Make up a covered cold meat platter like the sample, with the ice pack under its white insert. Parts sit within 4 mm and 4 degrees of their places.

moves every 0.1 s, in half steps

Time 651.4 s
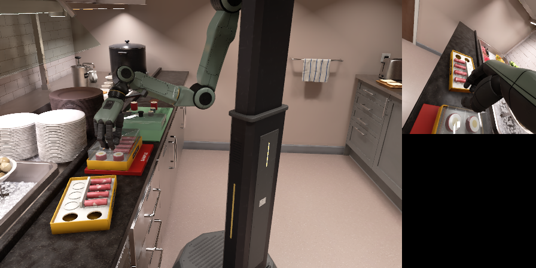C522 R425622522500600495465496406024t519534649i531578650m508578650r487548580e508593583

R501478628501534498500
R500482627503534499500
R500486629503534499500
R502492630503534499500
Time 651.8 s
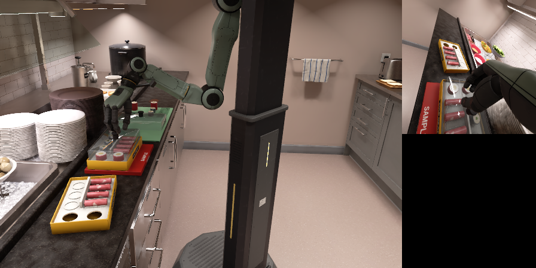C522 R426617550499600495442495418025t519534649i531578650m508578650r487548580e518596590

R502498630504534498500
R500502629504534498500
R499506631503534499500
R501510632504536498500
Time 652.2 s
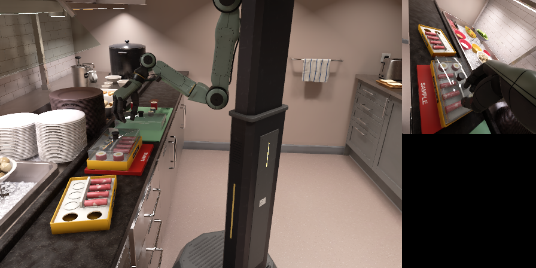C522 R426617579498600496423496436025t519534649i531578650m508578650r487548580e525596593

R502512630504536498500
R500512629504534498500
R499512631504534498500
R499512631503536499500
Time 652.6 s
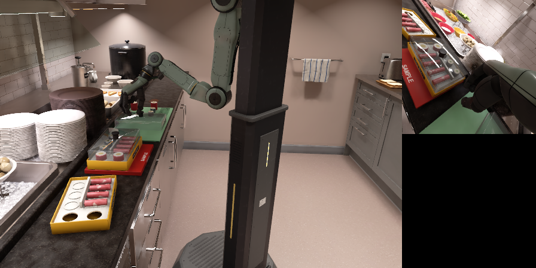C522 R427620607499600497409498458025t519534649i531578650m508578650r487548580e525596594

R502514630503536499500
R505514630504534498500
R504516631504534498500
R501516632503536499500
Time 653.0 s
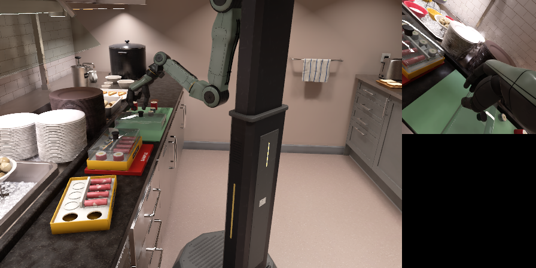C522 R427623636499600497401499484025t519534649i531578650m508578650r487548580e521596599

R502518630503536499500
R505522630503534499500
R505524630503534499500
R505526630504534498500
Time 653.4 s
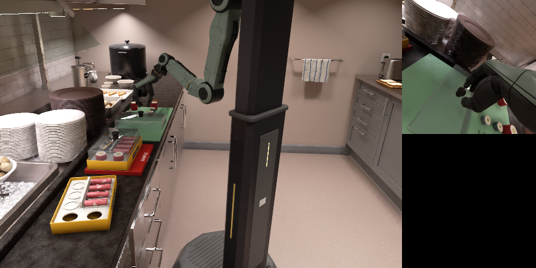C522 R428627661499600497400499507025t519534649i531578650m508578650r487548580e516594607

R505528630504534498500
R503530629504532500500
R504532627504532500500
R508534625503532499500
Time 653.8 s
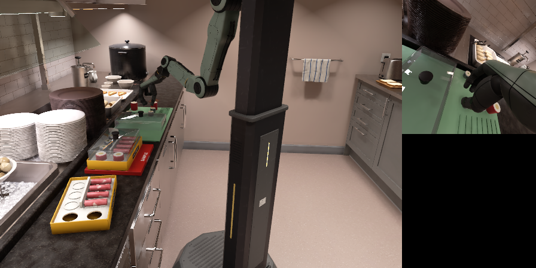C522 R429634692499600498406500534025t519534649i531578650m508578650r487548580e510591619

R506530612503530499500
R504526596503526499500
R504520573504518498500
R502514550503512499500
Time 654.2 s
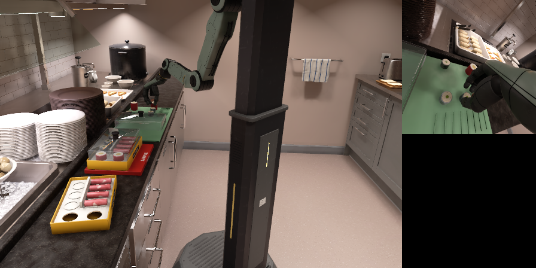C522 R431639713500600498414501551025t519534649i531578650m508578650r487548580e506586630

R500508526504508500500
hold
R500500500
R500498500500500500500
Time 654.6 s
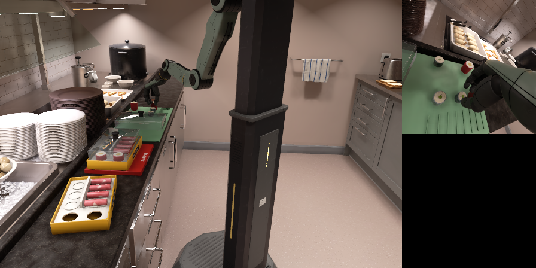C522 R431640716500600500416500554025t519534649i531578650m508578650r487548580e505585632

R500500500
hold
hold
hold
Rt500498500i500503500m500503500
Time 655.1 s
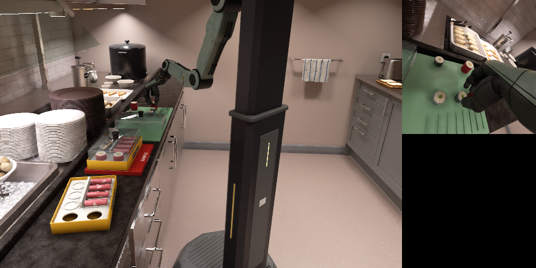C522 R431640716500600500416500554025t519534649i531578650m508578650r487548580e505585632

Rt500494500i500506500m500506500
Ri500507500m500507500
hold
hold
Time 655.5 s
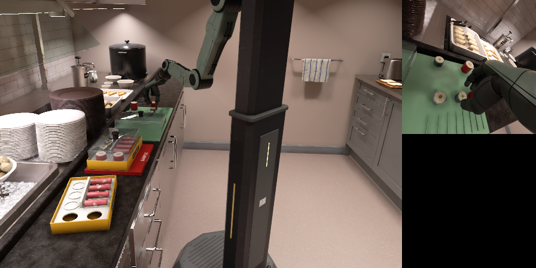C522 R431640716500600500416500554037t519528649i531585650m508585650r487548580e505585632

hold
R500504500
R500516500
R500528500
R499532502
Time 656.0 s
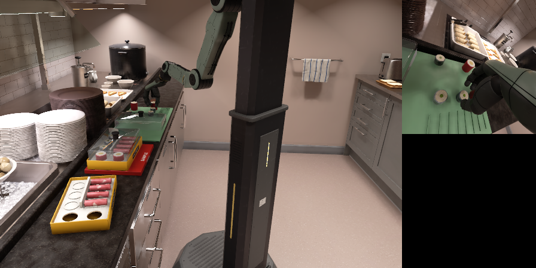C522 R431644716500600500416500554038t519528649i531585650m508585650r487548580e505585632

R499530502
R502524501
R503516499
R500508500
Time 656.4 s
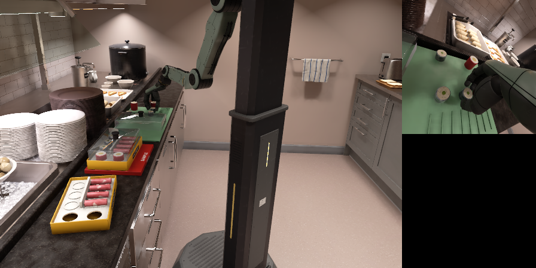C522 R431649717500600500416500554038t519528649i531585650m508585650r487548580e505585632

hold
hold
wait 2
Rt501504500i500497500m500497500
Rt501506500i500495500m500495500
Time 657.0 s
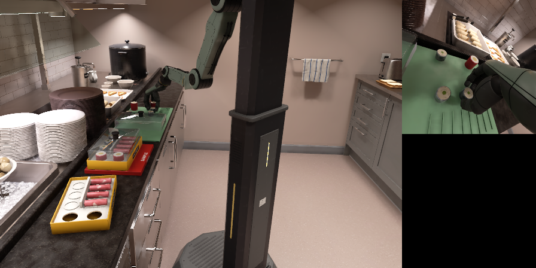C522 R431650717500600500416500554035t519530649i531584650m508584650r487548580e505585632

Ri500495500
Rt500505500i500495500m500495500
Rt500499500i500498500m500495500
Rt500501500i499499500m500499500
Rt500505499i499498499m500499499r500500498
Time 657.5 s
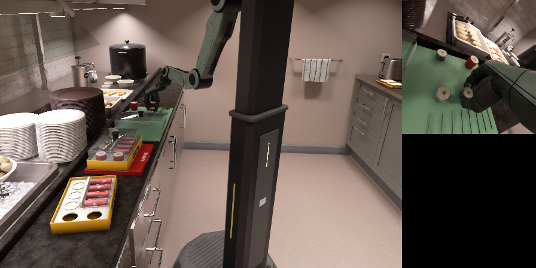C522 R431650717500600500416500554028t519532649i531580650m508579650r487548580e505585632

Rm500501499r500500496
Ri500497499m500499499
Rm500498500r500500496
Rt501504499r500501497
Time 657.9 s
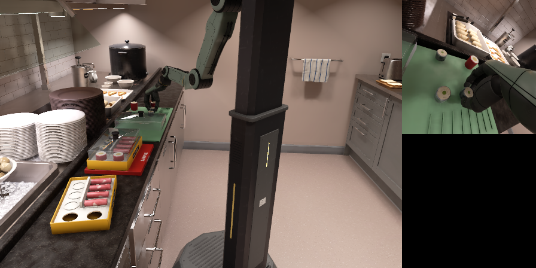C522 R431650717500600500416500554027t519534649i531579650m508580650r487548576e505585632

hold
hold
R500480500
R500458496502498501500
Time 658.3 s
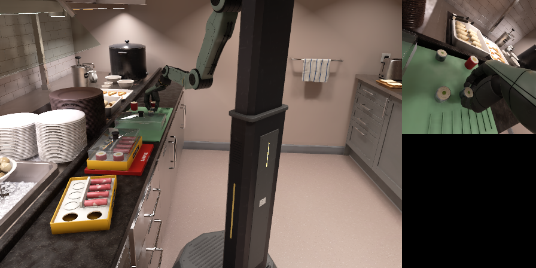C522 R431648717500600500416500554027t520534649i531579650m508580650r487549574e505585632

R496446476500494500500t500505499m500498499r500500499
R491444450498490499500
R487446417500484500500
R484452389500478500500t501505499
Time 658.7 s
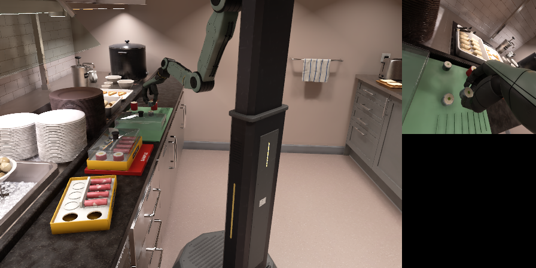C522 R429636706500600501412499547027t519534649i531579650m508579650r487549573e507588625

R480460375498476499500
R478464371497474501500
R478470371497472501500
R479472370497472498500
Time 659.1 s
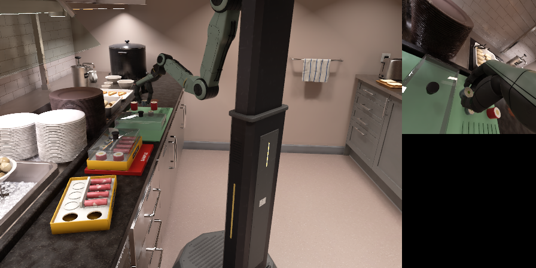C522 R425627678499600501404499529026t520534649i531579650m508579650r487549573e512593612

R479474370497474498500
R478476367497474501500
R478480367497472501500
R478484367497472501500
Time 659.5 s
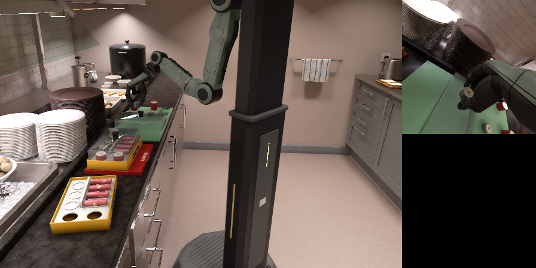C522 R420622649500600501400500510026t520534649i531579650m508579650r487549573e516595603

R480488368496474500500
R478490367497474498500
R479492365498472499500
R479494365497472501500
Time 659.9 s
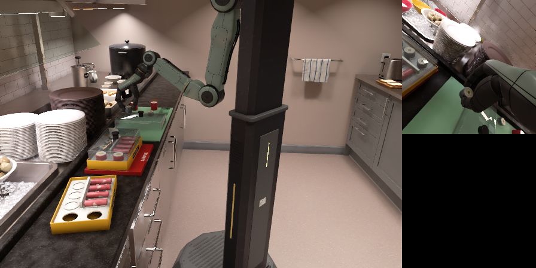C522 R416619620501600501401501490026t520534649i531579650m508579650r487549573e518595597

R478494367497472501500
R478494367497472501500
R478494367497472501500
R478496367497472501500
